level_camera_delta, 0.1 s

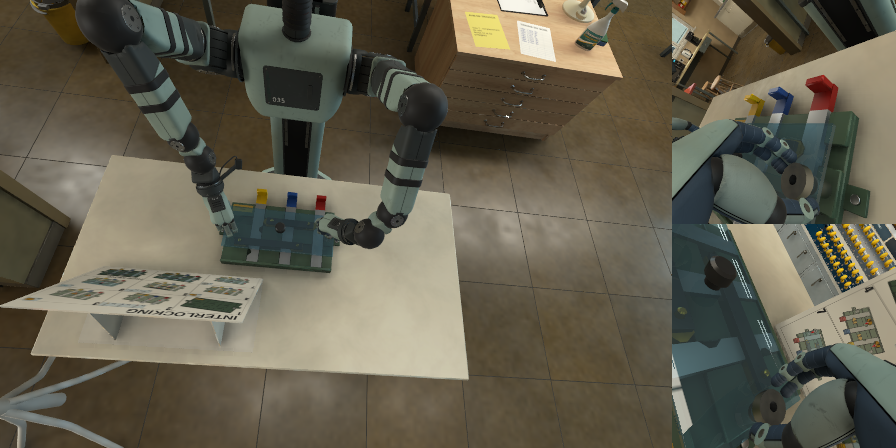R -184 852 368, 0 100 0, 39 0 -92, 35, tips 12 15 104, 20 63 106, 5 63 105, -8 34 54. L 96 853 354, -1 100 0, 79 1 -61, 34, tips 13 -16 105, 20 -62 105, 5 -63 105, -8 -34 55. Base. Camera 923, 12 91 41, 99 -13 0

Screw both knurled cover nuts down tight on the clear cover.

R499500500500451500499t500501500i500500500m500500500r500500502 L500500500500453500499t500500500i500500500m500500500r500500500 B500500500
